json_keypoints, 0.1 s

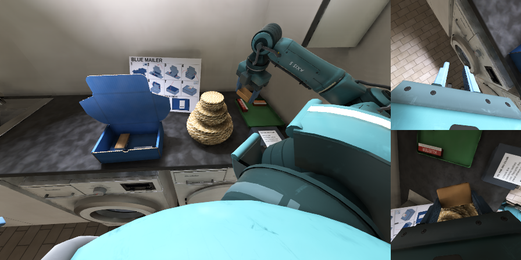R 310 -544 211, 17 -23 -96, -96 18 -22, 69. L 442 250 125, 43 4 -90, 10 -99 1, 33. Base. Head -43 44. Camera 89 -56 481, 53 -49 -69, -68 -73 0
{"right": {"points": [288.7, -517.4, 325.7, 352.3, -552.3, 220.3, 266.8, -536.6, 201.1]}, "left": {"points": [391.3, 245.5, 233.4, 445.2, 223.4, 125.1, 439.8, 276.3, 124.7]}, "base": [0.0, 0.0, 0.000], "head": [-0.751, 0.768]}

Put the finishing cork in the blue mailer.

{"right": {"points": [297.9, -486.3, 358.7, 367.0, -503.3, 254.3, 290.7, -497.6, 233.0]}, "left": {"points": [391.4, 245.4, 233.3, 445.3, 223.2, 125.1, 439.9, 276.2, 124.6]}, "base": [0.0, 0.1, 0.000]}
